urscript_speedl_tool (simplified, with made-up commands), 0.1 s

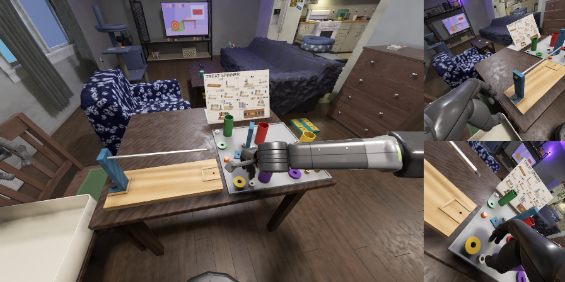R 134 471 348, 11 99 2, -17 0 99, 33, tips 15 23 125, 24 70 125, 6 71 125, -10 40 66, -21 39 59. L -493 303 235, 35 94 -3, -9 0 -100, 26, tips 15 -26 124, 24 -67 126, 6 -67 126, -10 -41 66, -21 -39 60. Base. Head 6 37. Camera 578, -1 67 74, 100 1 0

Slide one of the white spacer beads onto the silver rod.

right: speedl(in_tool([-0.039, -0.027, 0.100, 0.01, -0.38, -0.01]), a=5)
right: rq_move(167)
right: set_thumb([0.000, 0.000, 0.000])
right: set_index([0.000, 0.000, 0.000])
right: set_middle([0.000, 0.000, 0.000])
right: set_ring([0.000, 0.000, 0.000])
right: set_little([0.000, 0.000, 0.000])
left: speedl(in_tool([0.000, 0.000, 0.000, 0.00, 0.00, 0.00]), a=5)
left: rq_move(186)
left: set_thumb([0.000, 0.000, 0.000])
left: set_index([0.000, 0.000, 0.000])
left: set_middle([0.000, 0.000, 0.000])
left: set_ring([0.000, 0.000, 0.000])
left: set_little([0.000, 0.000, 0.000])
set_base([0.000, 0.000, 0.00])
set_head([0.00, 0.00])
